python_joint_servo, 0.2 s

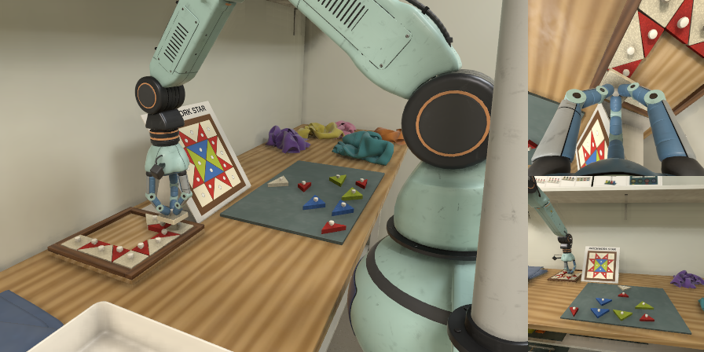R joints 3 39 97 -1 39 -1, 516 -35 82, -1 -1 -100, 100 -3 -1, 8, tips 0 -12 146, 10 6 146, -10 6 146. Torso joints 308. Base. Camera -2 550 419, 42 -85 -33, -90 -45 1
arm.servo_j([0.060, 0.674, 1.699, -0.014, 0.687, -0.024])
arm.gripper.move(0.008)
arm.move_thumb(0.000, -0.012, 0.146)
arm.move_index(0.010, 0.006, 0.146)
arm.move_middle(-0.010, 0.006, 0.146)
torso.move(0.308)
base.move(0.000, 0.000, 0.000)

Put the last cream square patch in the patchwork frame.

arm.servo_j([0.033, 0.791, 1.448, -0.010, 0.814, -0.018])
arm.gripper.move(0.000)
arm.move_thumb(0.000, -0.007, 0.144)
arm.move_index(0.005, 0.002, 0.143)
arm.move_middle(-0.004, 0.002, 0.143)
